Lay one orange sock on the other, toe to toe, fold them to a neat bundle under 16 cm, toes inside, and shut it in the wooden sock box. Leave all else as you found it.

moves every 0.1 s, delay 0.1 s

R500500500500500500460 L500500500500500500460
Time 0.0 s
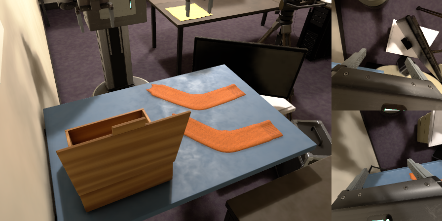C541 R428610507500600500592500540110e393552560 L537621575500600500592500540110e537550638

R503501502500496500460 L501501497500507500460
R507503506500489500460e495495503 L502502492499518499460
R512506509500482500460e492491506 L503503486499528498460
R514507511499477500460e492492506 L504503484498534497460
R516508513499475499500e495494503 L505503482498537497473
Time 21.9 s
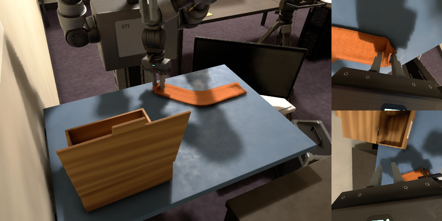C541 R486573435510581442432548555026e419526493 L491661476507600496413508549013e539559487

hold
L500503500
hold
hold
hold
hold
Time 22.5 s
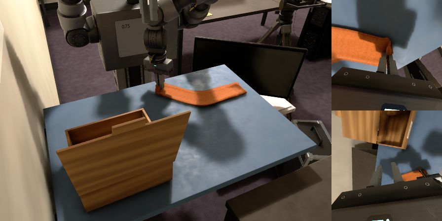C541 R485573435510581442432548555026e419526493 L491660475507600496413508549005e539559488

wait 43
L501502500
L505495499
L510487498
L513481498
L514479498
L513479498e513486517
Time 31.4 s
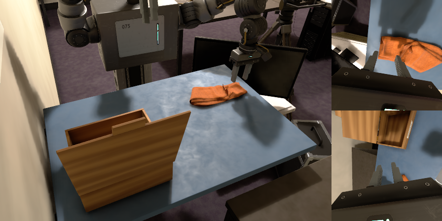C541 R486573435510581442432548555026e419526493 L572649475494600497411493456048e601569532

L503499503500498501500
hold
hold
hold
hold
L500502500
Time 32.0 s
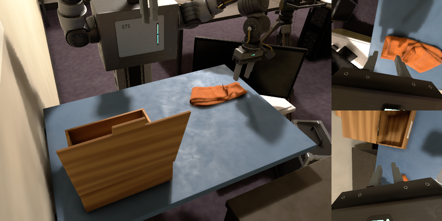C541 R486573435510581442432548555026e419526493 L573649477492600496412492453048e603569536

L500516500
L500530500
L500532500
L500524499
L496512498
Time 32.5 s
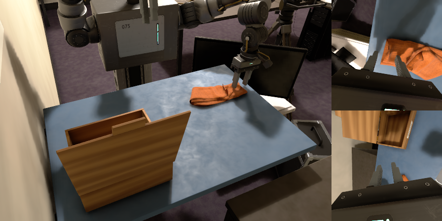C541 R486573435509581442432548555026e419526493 L573659476492600496412492453048e605574533

L492504497500500499478
L489503495500500500500
L488503493500500501464
L492503496
L497503498500500500492
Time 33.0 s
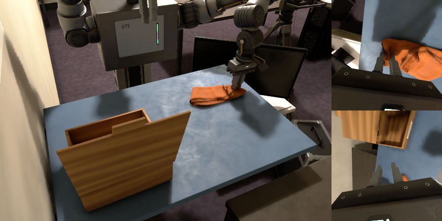C541 R485573435510581442432548555026e419526493 L569660474493600496412492453010e604575529

L500504500500500500495e498498498
L500504500
hold
L499502500
L495492498
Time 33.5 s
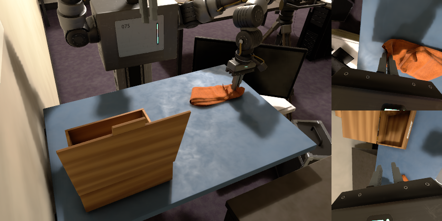C541 R485573435510581442432548555026e419526493 L569660474493600496412492453004e603574529

L490480496500500500490
L486471494
L485470494
L490480496
hold
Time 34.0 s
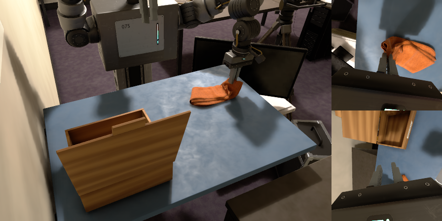C541 R485573435510581442432548555026e419526493 L563650472493600496412492453004e599568528

hold
hold
hold
hold
L490489496501503499500
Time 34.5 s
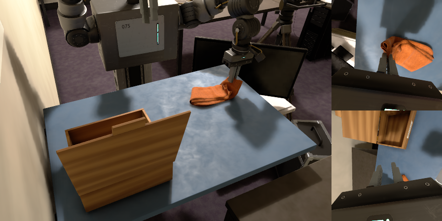C541 R486573435510581442432548555026e419526493 L563649472493600496412492453004e598567528

L479480492501506498500
L467475487502509496500e468475479
L458479484502511496500e462475474
L453489482502511496500
L453501481501510497500
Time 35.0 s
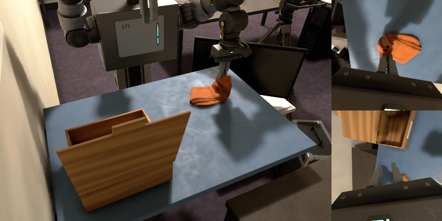C541 R485573435510581442432548555026e419526494 L546640465498600499406498467004e583557516

L458513483500507498500
L466520486500504500500
L472525489
L477526491
L481525493
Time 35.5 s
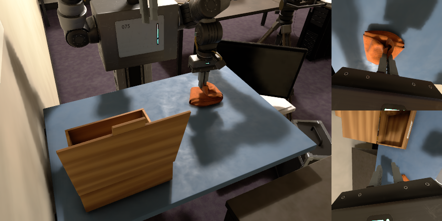C541 R486573435509581442432548555026e419526494 L529649458500600500404500473004e572561501

L485521494500500500514
L491512496e492504491
hold
hold
L499499500499500500510
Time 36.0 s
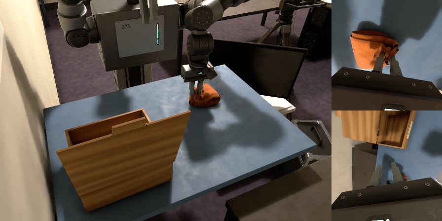C541 R485573435510581442432548555026e419526494 L525655456500600500404500473018e569564496

L492495498
L484491496
L479487494
L480486495500503500500
L489479497500515500500
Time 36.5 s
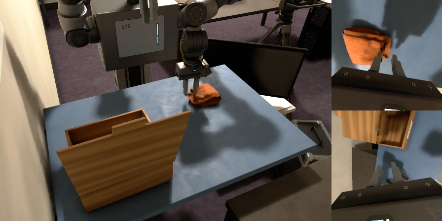C541 R485573435510581442432548555026e419526494 L519651455500600500404500473028e565562495

L498474499500528500540
L506477500500536500540
L510486501500538500540
L514494501500538500540e502490512
L516497501500538500540
